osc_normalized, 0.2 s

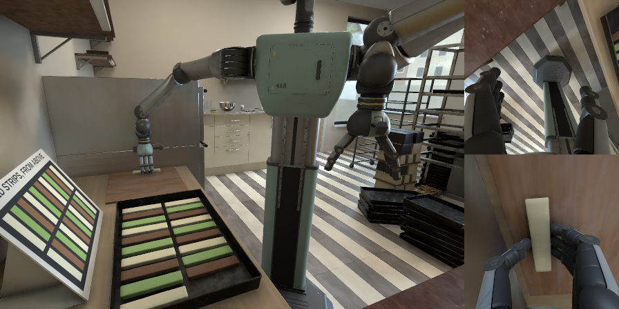R -65 -755 28, -1 0 -100, 80 60 -1, 31, tips 0 -26 145, 23 22 147, 0 23 147, -23 22 147. L 360 174 276, 0 0 -100, 0 -100 0, 126, tips 0 76 145, 23 -74 147, 0 -74 147, -23 -74 147. Base. Camera 1014 14 472, -93 -25 -27, -27 96 2

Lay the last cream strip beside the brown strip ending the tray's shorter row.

[0.001, -0.001, 0.004, 0.000, 0.000, 0.000, 0.76, 0.000, 0.006, -0.003, 0.000, 0.000, 0.000, 0.000, -0.009, -0.003, 0.000, 0.000, 0.000, 0.000, -0.002, 0.000, 0.000, 0.000, 0.000, -1.00, 0.000, 0.000, 0.000, 0.000, 0.000, 0.000, 0.000, 0.000, 0.000, 0.000, 0.000, 0.000, 0.000, 0.000, 0.000]
